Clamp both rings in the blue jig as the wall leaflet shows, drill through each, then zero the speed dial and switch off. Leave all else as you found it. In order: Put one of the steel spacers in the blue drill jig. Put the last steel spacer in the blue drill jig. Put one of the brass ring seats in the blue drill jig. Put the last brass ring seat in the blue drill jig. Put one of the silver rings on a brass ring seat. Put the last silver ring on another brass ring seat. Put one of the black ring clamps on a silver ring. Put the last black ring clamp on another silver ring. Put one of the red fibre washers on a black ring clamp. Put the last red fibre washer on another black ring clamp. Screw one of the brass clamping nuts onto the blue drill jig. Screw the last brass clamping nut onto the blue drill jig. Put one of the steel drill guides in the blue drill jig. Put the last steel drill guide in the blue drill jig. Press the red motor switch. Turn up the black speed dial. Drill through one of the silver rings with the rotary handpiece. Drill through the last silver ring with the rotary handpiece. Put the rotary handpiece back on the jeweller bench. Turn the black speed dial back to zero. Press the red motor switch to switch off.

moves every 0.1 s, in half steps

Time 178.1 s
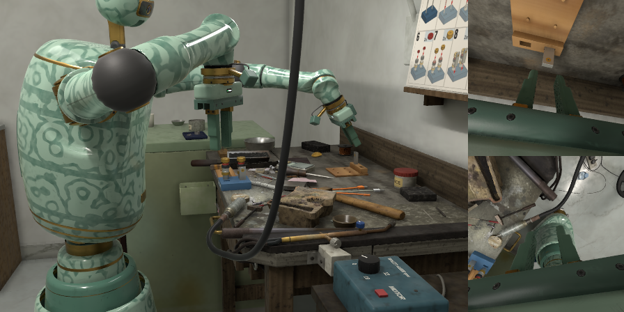C514 R486558481500600500448500415032e455519418 L590582606550587506487500599026e494528626

L497516499
L497534499500502500500
L497542499
L498540501
L498536501
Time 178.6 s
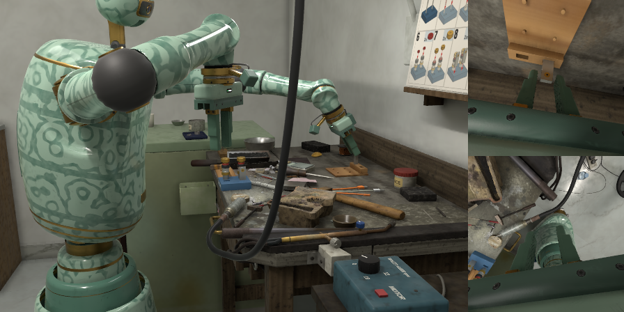C514 R486558481500600500448500415032e455519418 L589590606550587506488500599026e494532626

L498528501
L498516501
L500504500500500500482
hold
hold
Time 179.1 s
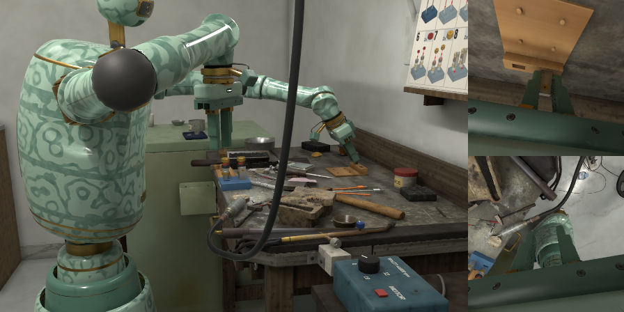C514 R486558481500600500448500415032e455519418 L589595606549587506488500599018e494535625

hold
L498496501
L498484501
L498470501
L499452498
L497434499
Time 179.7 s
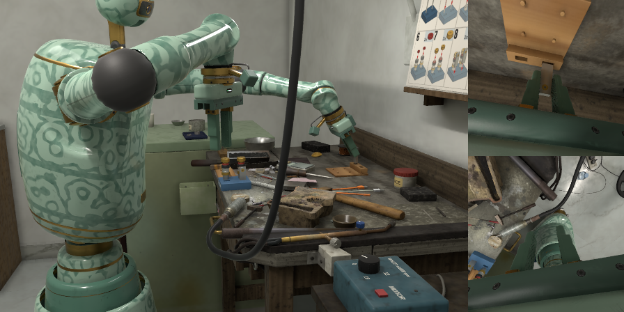C514 R486558481500600500448500415032e455519418 L589589606550587506488500599017e494531626

L487412494500496500500
L472404487500488500500
L440434475500472500500
L409472461500456500500e484456527
L394494455501450502500
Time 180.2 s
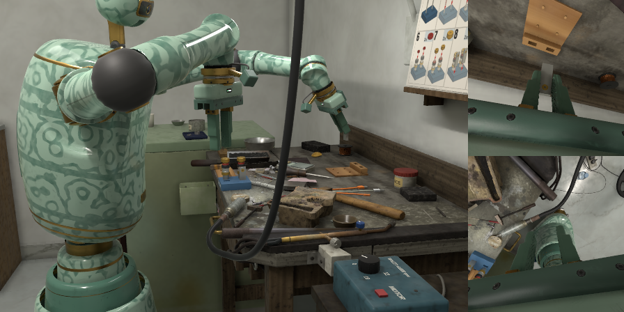C514 R486558481500600500448500415032e455519418 L577571600548586516468500595017e491517632

L394498454501450502500
L390500450501450502500
L389500451501450502500
L389500451501450502500
L389500451500448500500
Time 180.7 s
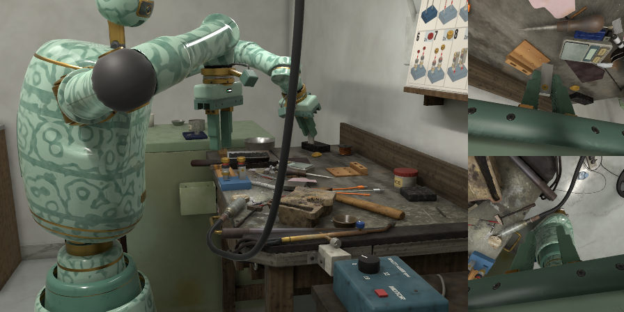C514 R486558481500600500448500415032e455519418 L548571587536586536429500571017e490508627

L388500449500448500500
L388500449499450503500
L387500447499450503500
L387498447500450500500e508506452
L387498447500450500500
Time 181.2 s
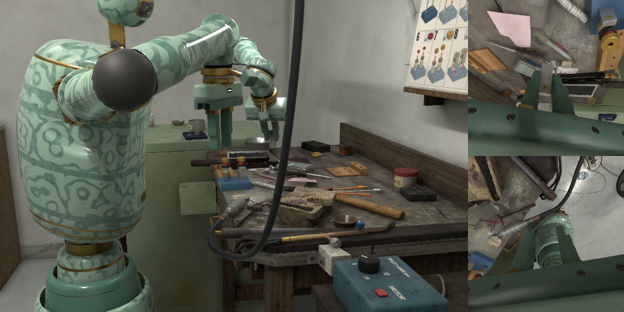C514 R486558481500600500448500415032e455519418 L517570573516587547405501530017e492505615

L387500447501450502500
L387502446501448502500
L392504450501452502500
L421526465501466502500
L453550483499480503500e513562489
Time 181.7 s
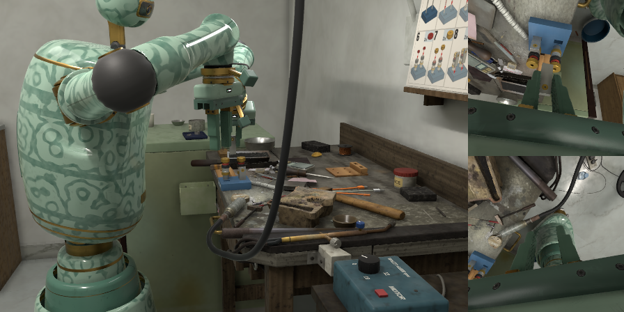C514 R486558480500600500448500415032e455519418 L491573560495586550401501489017e494513603

L477564500498490501500e511566502
L489566510e508558505
L495556510
L497542510
L498522505
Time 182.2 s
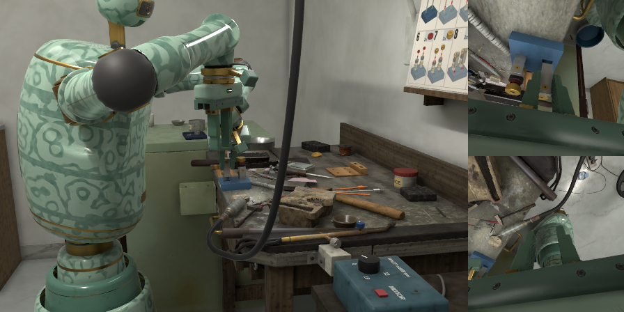C514 R486558480500600500448500415032e455519418 L488589561492587549401500485017e496526605

hold
hold
L500498500
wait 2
L498502505
L498504511
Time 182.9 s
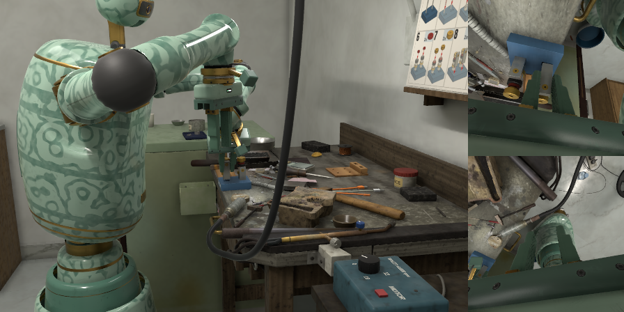C514 R486558480500600500448500415032e455519418 L488590562492587549401500484017e496527605

L498504511
L498504507498502501500
L499506503
L500506500
L500508500
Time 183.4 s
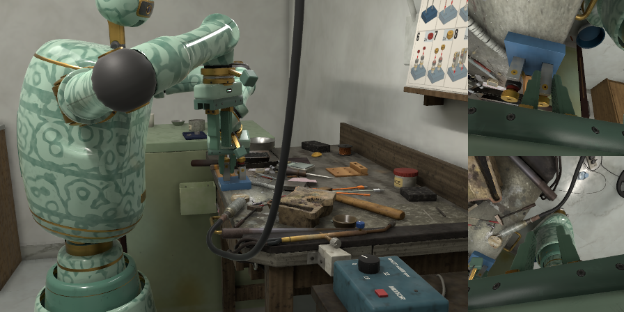C514 R486558481500600500448500415032e455519418 L487592563493587549401500485017e496528607

L498510501
L498514501
L500512500
L500508500
L500506500
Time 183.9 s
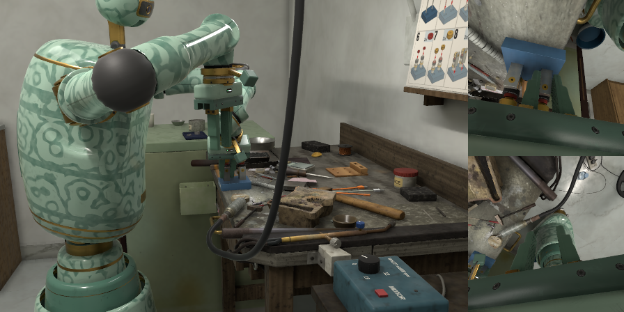C514 R486558481500600500448500415032e455519418 L487595563493587549401500485017e497530607

hold
hold
R507502491501490502468 L498502501500500500510
R518504481501478504500 L498498501500500500509
R533508467500462506500 L500480500
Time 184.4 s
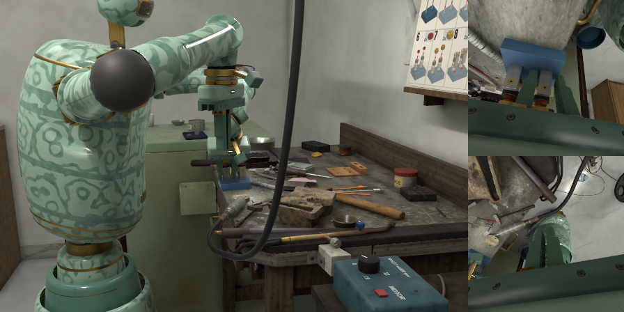C514 R488558479499600501455500411000e454519418 L487595563493587549401500485026e497531607

R541512455501448508500 L499458498
R549514446502438510500 L500436494
R553514440502434510500 L501420497498498501500
R554514438499432509500 L500422530489498500500e493458556
R555514440497432510500 L498434571480500497500e485474612
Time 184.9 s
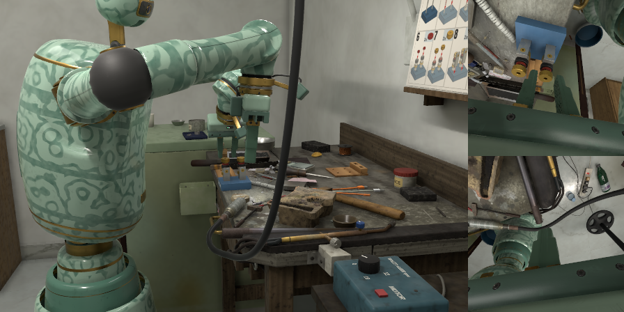C514 R502562464489599499511500401000e455518418 L488578565493589545401500485026e495519612

R557514441495432510500 L500446600471500496500e468484652
R556514437493430511500 L500452611467500497500e445494671
R558512436493432509500 L498456611467500497500
R558512436492432507500 L496456612469500496500
R558512436489430506500 L496458606471498496500
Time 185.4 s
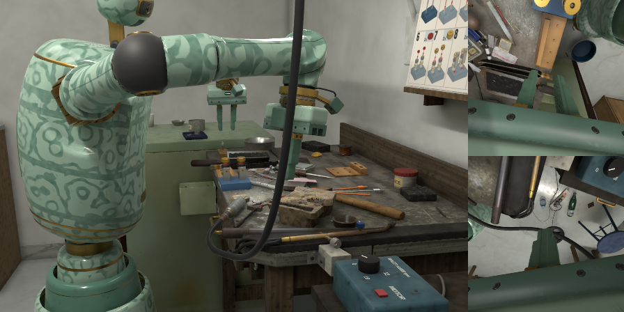C514 R518567448485598486569501428000e462513424 L487564594498599517401500485026e477517656

R560512436489430506500 L498462594473498497500
R561512435489432506500 L500472570480500499500
R563514434489432504500 L499482545489500498500
R564514436488430502500 L499490522496500499500
R563514439488430502500
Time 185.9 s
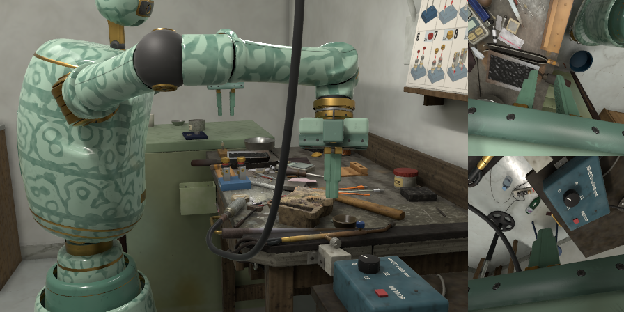C514 R536571430495595471599500485000e469513429 L487558610500600500401500485026e456520674

R560512444487436500500
R554510450489444500500
R538506465493458498500
R524504478495472498500
R512502491
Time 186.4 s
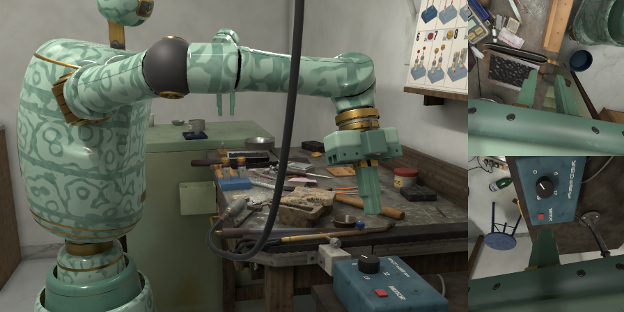C514 R548574419511593465595500530000e471516431 L487558611500600500401500485026e456520674

R504500499
hold
R498498501500500500500
hold
R499502498
R500514487
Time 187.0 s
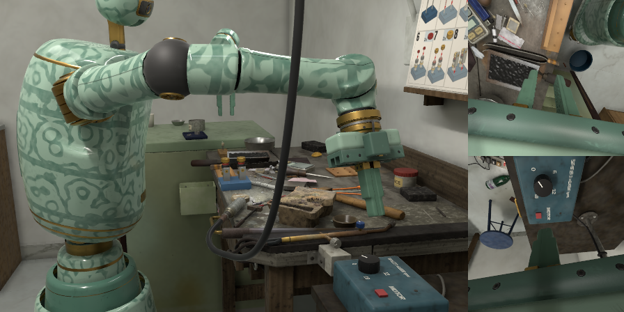C514 R549574418511593465595500531000e471516431 L487558611500600500401500485026e456520674

R497530474
R496550453
R493566441500498500500
R493570447
R495566463
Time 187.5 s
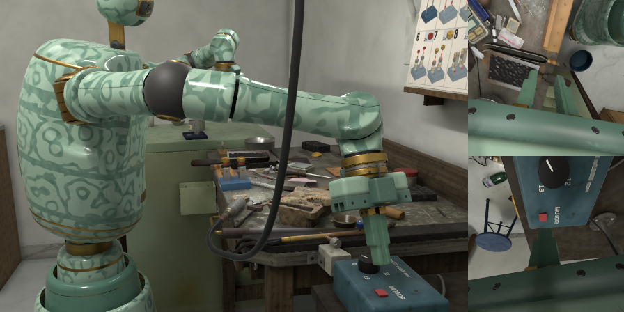C514 R548590406511593465595500532000e471524429 L487558610500600500401500485026e456520674

R498552482
R501540496
R500526500
R498514501
R498510501
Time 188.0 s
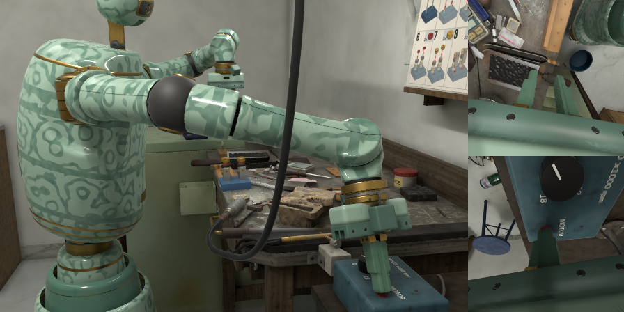C514 R548598404512593465595500532000e472530430 L487558611500600500401500485026e456520674

R498512501
hold
R497510499
R497498499
R498484501
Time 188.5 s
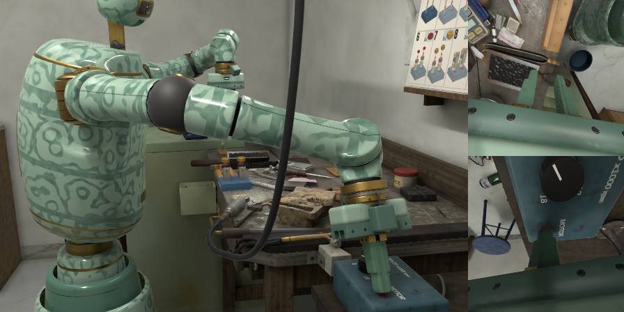C514 R548598404512593464595500532000e472530430 L487558611500600500401500485026e456520674

R499458503
R498444507502504499540
R499456526513524500540
R500476547527546499530
R500492559533558497500
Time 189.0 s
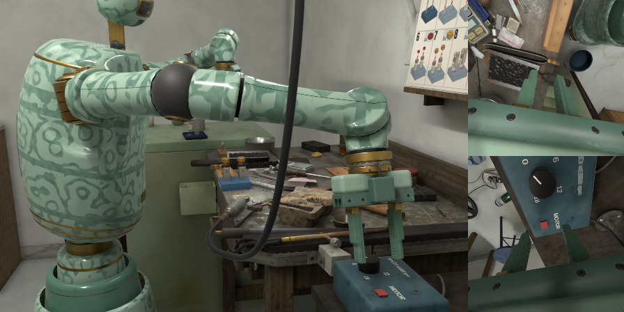C514 R548588412505597476600497508048e474525432 L487558611500600500401500485026e456520674

R501500566533562497500
R500502559531556497500
R501500551527546499500
R502502535521532499500
R501504521513520500500
